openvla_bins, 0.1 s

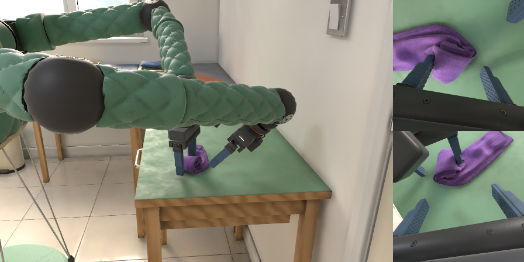R 70 64 928, -61 60 53, 43 -32 85, 106. L -28 91 949, 2 91 40, -36 38 -85, 77. Base. Camera 1220, 0 -94 -35

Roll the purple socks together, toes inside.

128 128 128 128 128 128 246 127 129 127 128 128 128 173 128 128 128
